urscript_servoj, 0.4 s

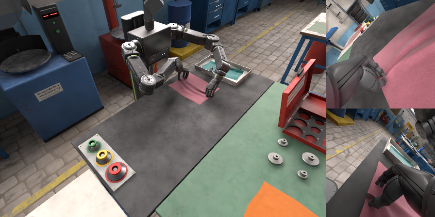R joints 74 24 -94 131 -125 57 -151, 296 79 833, 0 2 -100, 13 99 2, 36, tips 12 0 104, 18 48 106, 3 51 106, -11 38 102, -23 39 92. L joints 79 29 -88 75 112 -59 -54, 559 41 831, 0 -2 -100, 1 100 -2, 6, tips 13 -31 102, 18 -43 104, 4 -56 104, -10 -47 102, -23 -49 92. Torso joints 629. Base. Camera 1053 -851 1659, -53 49 -69, 71 70 -4
servoj([1.2989, 0.4263, -1.6369, 2.2821, -2.1805, 0.9932, -2.6387]) # right
rq_move(140) # right
set_thumb([0.012, 0.000, 0.104]) # right
set_index([0.018, 0.048, 0.106]) # right
set_middle([0.003, 0.051, 0.106]) # right
set_ring([-0.011, 0.038, 0.102]) # right
set_little([-0.023, 0.039, 0.092]) # right
servoj([1.3865, 0.4977, -1.5345, 1.3024, 1.9555, -1.0259, -0.9427]) # left
rq_move(237) # left
set_thumb([0.013, -0.031, 0.102]) # left
set_index([0.018, -0.043, 0.104]) # left
set_middle([0.004, -0.056, 0.104]) # left
set_ring([-0.010, -0.047, 0.102]) # left
set_little([-0.023, -0.049, 0.092]) # left
set_torso([0.629])
set_base([0.000, 0.000, 0.0000])

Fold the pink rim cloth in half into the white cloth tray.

servoj([1.2967, 0.4193, -1.6404, 2.2741, -2.1814, 0.9956, -2.6379]) # right
rq_move(159) # right
set_thumb([0.012, 0.001, 0.104]) # right
set_index([0.018, 0.039, 0.104]) # right
set_middle([0.003, 0.049, 0.105]) # right
set_ring([-0.011, 0.039, 0.102]) # right
set_little([-0.023, 0.040, 0.092]) # right
servoj([1.3852, 0.4966, -1.5356, 1.2975, 1.9559, -1.0285, -0.9448]) # left
rq_move(255) # left
set_thumb([0.014, -0.042, 0.098]) # left
set_index([0.016, -0.031, 0.101]) # left
set_middle([0.004, -0.050, 0.103]) # left
set_ring([-0.010, -0.043, 0.102]) # left
set_little([-0.023, -0.045, 0.092]) # left
set_base([0.000, 0.000, 0.0004])
